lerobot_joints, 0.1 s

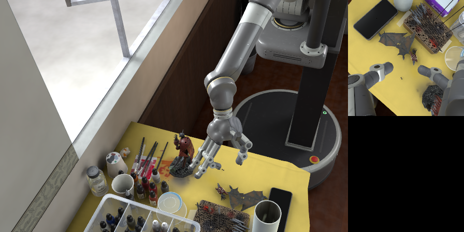R joints -89 42 -14 87 34 44 -6, 105 717 108, -23 40 -89, 75 65 10, 54, tips 0 -41 169, 30 120 161, 0 36 165, -30 120 161. Torso joints 666. Camera -105 1470 1253, 30 -59 -75, -92 -37 -8
{"j1.pos": -89.3, "j2.pos": 41.8, "j3.pos": -13.6, "j4.pos": 87.4, "j5.pos": 33.5, "j6.pos": 44.2, "j7.pos": -6.0, "grip.pos": 35, "thumb_x.pos": 0.0, "thumb_y.pos": -40.7, "thumb_z.pos": 168.6, "index_x.pos": 30.3, "index_y.pos": 120.3, "index_z.pos": 160.9, "middle_x.pos": 0.0, "middle_y.pos": 36.1, "middle_z.pos": 165.4, "ring_x.pos": -30.3, "ring_y.pos": 120.3, "ring_z.pos": 160.9, "t1.pos": 665.7}

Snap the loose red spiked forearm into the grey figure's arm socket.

{"j1.pos": -92.3, "j2.pos": 47.8, "j3.pos": -17.8, "j4.pos": 81.1, "j5.pos": 31.2, "j6.pos": 44.3, "j7.pos": 0.2, "grip.pos": 36, "thumb_x.pos": 0.0, "thumb_y.pos": -41.5, "thumb_z.pos": 165.3, "index_x.pos": 30.3, "index_y.pos": 125.1, "index_z.pos": 157.2, "middle_x.pos": 0.0, "middle_y.pos": 38.8, "middle_z.pos": 166.2, "ring_x.pos": -30.3, "ring_y.pos": 125.1, "ring_z.pos": 157.2, "t1.pos": 664.6}
